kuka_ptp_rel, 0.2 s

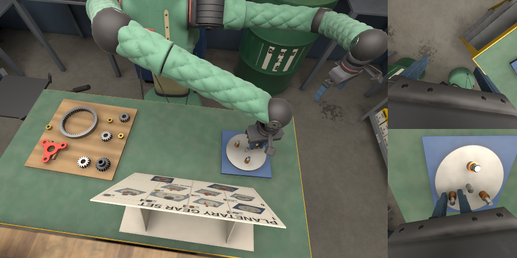R joints 117 -19 -114 67 -53 72 65, 690 434 37, 0 0 -100, 17 -98 0, 25. L joints 128 98 -103 113 -86 115 -134, 494 705 129, 0 0 -100, 50 -87 0, 110. Torso joints 479. Camera 1044 203 746, -50 -1 -86, -4 100 2

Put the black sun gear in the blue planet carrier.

R: PTP_REL {A1 0.07, A2 0.02, A3 0.07, A4 -0.04, A5 0.04, A6 0.10, A7 -0.03}
